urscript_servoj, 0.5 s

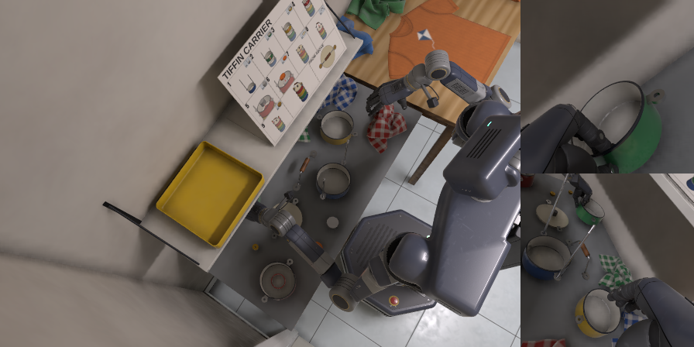R joints 89 55 -63 127 83 -95 -14, 346 -265 243, 0 0 -100, 76 65 0, 96, tips 15 -12 123, 21 106 124, 4 106 125, -13 107 122, -28 104 102. L joints 52 30 -62 86 14 -51 16, 597 252 59, 22 0 -97, -97 -2 -22, 0, tips 12 -38 124, 24 -48 125, 7 -54 125, -10 -41 56, -22 -41 51. Torso joints 612. Base. Camera 207 446 1484, 29 -21 -93, -82 -55 -13
servoj([1.5618, 0.9558, -1.0914, 2.2155, 1.4434, -1.6516, -0.2455]) # right
rq_move(0) # right
set_thumb([0.015, -0.012, 0.123]) # right
set_index([0.021, 0.106, 0.124]) # right
set_middle([0.004, 0.106, 0.125]) # right
set_ring([-0.013, 0.107, 0.122]) # right
set_little([-0.028, 0.104, 0.102]) # right
servoj([0.9061, 0.5195, -1.0823, 1.5001, 0.2469, -0.8933, 0.2808]) # left
rq_move(255) # left
set_thumb([0.012, -0.038, 0.124]) # left
set_index([0.024, -0.048, 0.125]) # left
set_middle([0.007, -0.054, 0.125]) # left
set_ring([-0.010, -0.041, 0.056]) # left
set_little([-0.022, -0.041, 0.051]) # left
set_torso([0.612])
set_base([0.000, 0.000, 0.0000])

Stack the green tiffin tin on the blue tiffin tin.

servoj([1.5661, 0.9491, -1.0913, 2.2022, 1.4571, -1.6523, -0.2848]) # right
servoj([0.9260, 0.4953, -1.0835, 1.5489, 0.2223, -0.9245, 0.2873]) # left
set_thumb([0.024, -0.081, 0.098]) # left
set_index([0.017, -0.029, 0.115]) # left
set_middle([0.004, -0.032, 0.111]) # left
set_ring([-0.010, -0.042, 0.056]) # left
set_little([-0.021, -0.041, 0.051]) # left
set_base([0.000, 0.000, 0.0001])
